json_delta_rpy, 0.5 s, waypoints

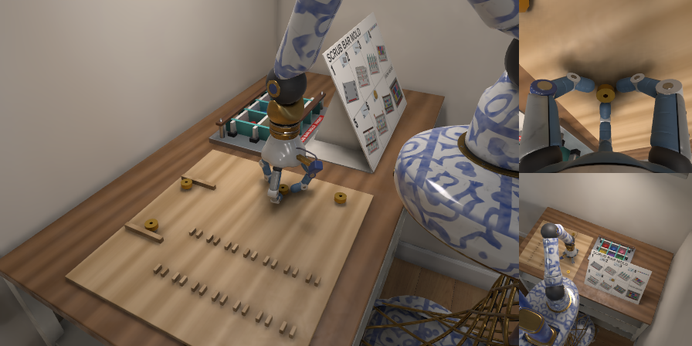R 440 109 10, 0 1 -100, 79 61 1, 36, tips 0 -26 133, 22 13 133, -23 13 133. Base. Camera 170 684 522, 40 -70 -59, -87 -48 -2

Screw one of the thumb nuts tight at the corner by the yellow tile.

{"arm": {"position": {"x": -0.1, "y": -0.1, "z": 0.3}, "grip": 0.17, "thumb": {"thumb_x": 0.0, "thumb_y": 4.6, "thumb_z": -1.3}, "index": {"index_x": -6.4, "index_y": -3.6, "index_z": -1.7}, "middle": {"middle_x": 5.8, "middle_y": -2.9, "middle_z": -1.8}}, "base": {"forward": 0.0, "left": 0.1, "turn_left": 0.0}}
